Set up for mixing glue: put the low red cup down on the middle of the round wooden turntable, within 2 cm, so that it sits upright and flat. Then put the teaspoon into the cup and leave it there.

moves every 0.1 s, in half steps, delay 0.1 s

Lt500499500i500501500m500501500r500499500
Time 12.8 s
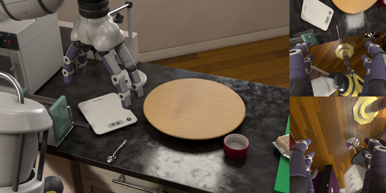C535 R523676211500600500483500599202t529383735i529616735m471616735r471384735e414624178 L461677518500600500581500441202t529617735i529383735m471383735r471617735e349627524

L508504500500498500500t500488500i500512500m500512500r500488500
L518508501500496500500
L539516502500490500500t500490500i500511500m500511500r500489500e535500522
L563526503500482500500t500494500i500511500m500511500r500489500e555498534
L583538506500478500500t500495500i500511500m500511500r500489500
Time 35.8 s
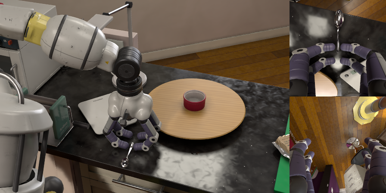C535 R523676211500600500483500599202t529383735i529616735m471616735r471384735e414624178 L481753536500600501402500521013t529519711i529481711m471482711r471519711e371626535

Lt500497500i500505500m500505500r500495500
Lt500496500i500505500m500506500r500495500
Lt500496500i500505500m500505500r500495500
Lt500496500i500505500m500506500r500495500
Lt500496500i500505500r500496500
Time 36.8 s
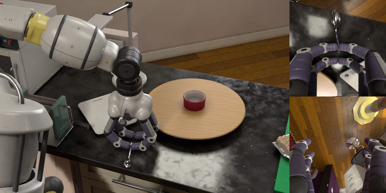C535 R523676211500600500483500599202t529383735i529616735m471616735r471384735e414624178 L481752536500600501402500521000t529513710i529489711m471490711r471511710e371626534

L500474500t500496498i500507496m500507496r500493497
L500464500t500498499i500505497m500505497r500495498
L500466500
L500476500
L500488500
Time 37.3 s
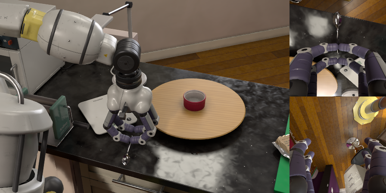C535 R523676211500600500483500599202t529383735i529616735m471616735r471384735e414624178 L481745536501600502402500521000t529513710i529490710m471490710r471511710e368624532

L502496501
hold
hold
L500486500
L500468500
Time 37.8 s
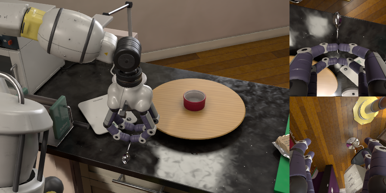C535 R523676211500600500483500599202t529383735i529616735m471616735r471384735e414624178 L481743536500600501402500521000t529513710i529490710m471490710r471511710e369624531

L501440502502500501500
L508420508e490486483
L525412523504500499500e508484486
L542420543509500498500e528478487
L558440560511500499500e553478496
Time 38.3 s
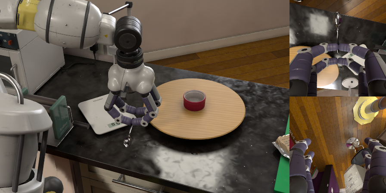C535 R523676211500600500483500599202t529383735i529616735m471616735r471384735e414624179 L486723542502600506402501521000t529513710i529490710m471490710r471511710e369620527

L568464570513500499500e567482506
L576478579513500497500e572486509
L575484581513500497500e572490509
L576486579516500496500e571492507
L577486581516500496500e568498510
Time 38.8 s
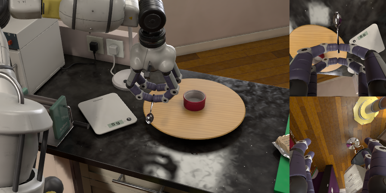C535 R523676211500600500483500599202t529383735i529616735m471616735r471384735e414624179 L506715562502599515402499521000t529513710i529490710m471490710r471511710e389617530

L578486579516500494500e560520531
L577486581516500494500e558524530
L575488581516500494500e565510514
L576486579518500495500e568502502
L578484579518500495500
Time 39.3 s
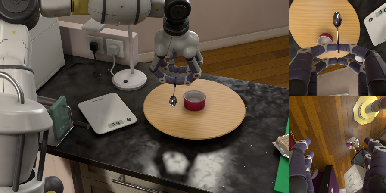C535 R523676211500600500483500599202t529383735i529616735m471616735r471384735e414624179 L527711584505596526402499521000t529513710i529490710m471490710r471511710e408620535

L575490581516500494500
L574496578516500494500
L564504567516500494500
L544512545514500495500
L521522522510502494500
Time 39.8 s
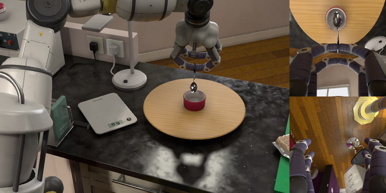C535 R523676211500600500483500599202t529383735i529616735m471616735r471384735e414624179 L544710602506593535402499520000t529513710i529490710m471490710r471511710e428623534

L504516507507502496500
hold
L500502500
hold
L499502502501500498500
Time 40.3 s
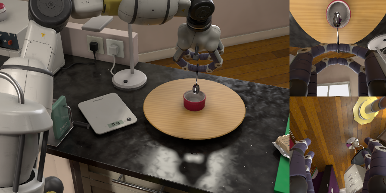C535 R523676211500600500483500599202t529383735i529616735m471616735r471384735e414624178 L545712603508592538402500521000t529513710i529490710m471490710r471511710e427623534

hold
L501504498
L499516496
L498534493
L496550491
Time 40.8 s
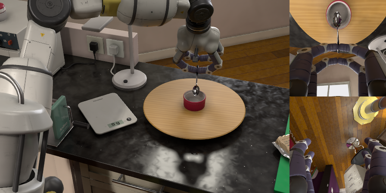C535 R523676211500600500483500599202t529383735i529616735m471616735r471384735e414624178 L544716602508592538402500521000t529513710i529490710m471490710r471511710e426623535

L497550489
L496538491
L499524496
L500518500e501510511
L501514502
